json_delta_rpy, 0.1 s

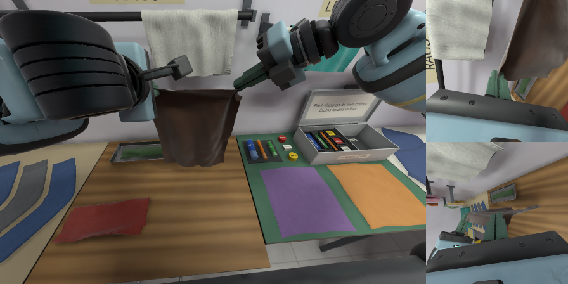R 527 -101 1168, 39 68 -63, 14 -71 -69, 2. L 523 102 1165, 88 1 -48, -48 0 -88, 2. Base. Head -5 45. Camera 194 -7 1314, 70 -6 -71, -9 -100 0

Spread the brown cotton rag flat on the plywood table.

{"right": {"grip": 0.00}, "left": {"grip": 0.00}}
